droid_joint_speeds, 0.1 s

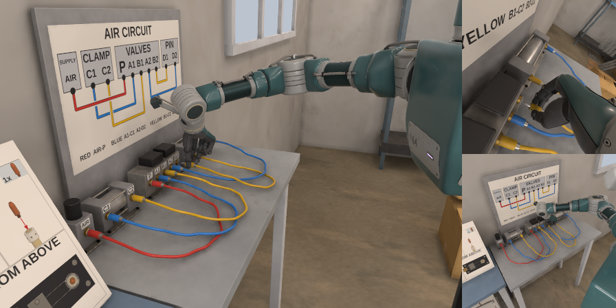R joints 78 48 -88 85 56 -103 144, 591 -325 48, 18 4 -98, -24 -97 -9, 8, tips 14 34 124, 23 57 125, 6 59 125, -10 43 56, -22 42 51. Torso joints 720. Base. Camera 356 611 454, 12 -92 -37, -99 -12 0

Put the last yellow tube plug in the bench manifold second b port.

[0.01, -0.03, 0.00, -0.09, -0.01, 0.03, -0.05, 1.00, 0.000, 0.000, 0.000, 0.000, 0.000, 0.000, 0.000, 0.000, 0.000, 0.000, 0.000, 0.000, 0.000, 0.000, 0.000, 0.000, 0.000, 0.000, 0.00]
